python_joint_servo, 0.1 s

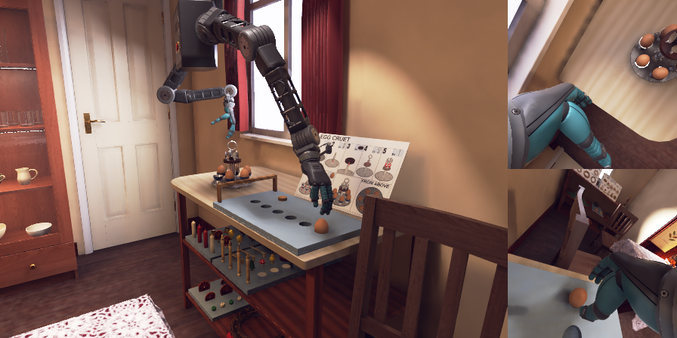R joints 45 70 -119 56 -128 29 -48, 248 -779 99, -1 0 -100, -8 -100 0, 55, tips 15 12 124, 24 82 126, 6 82 125, -10 40 66. L joints -39 19 -7 138 9 -104 12, 143 241 243, -69 11 -71, -71 5 70, 96, tips 15 12 123, 21 -106 124, 4 -106 125, -13 -107 122. Torso joints 673. Base. Camera -224 -1690 436, 27 94 -21, 96 -28 -1
right.servo_j([0.781, 1.225, -2.073, 0.969, -2.230, 0.511, -0.839])
right.gripper.move(0.055)
right.move_thumb(0.015, 0.012, 0.124)
right.move_index(0.024, 0.082, 0.126)
right.move_middle(0.006, 0.082, 0.125)
right.move_ring(-0.010, 0.040, 0.066)
left.servo_j([-0.680, 0.325, -0.125, 2.409, 0.159, -1.820, 0.213])
left.gripper.move(0.096)
left.move_thumb(0.015, 0.012, 0.123)
left.move_index(0.021, -0.106, 0.124)
left.move_middle(0.004, -0.106, 0.125)
left.move_ring(-0.013, -0.107, 0.122)
torso.move(0.673)
base.move(0.000, 0.000, 0.000)

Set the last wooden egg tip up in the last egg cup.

right.servo_j([0.724, 1.143, -2.074, 0.838, -2.159, 0.458, -0.875])
right.gripper.move(0.054)
right.move_thumb(0.015, 0.011, 0.124)
right.move_index(0.024, 0.082, 0.125)
left.servo_j([-0.680, 0.325, -0.124, 2.408, 0.161, -1.819, 0.212])
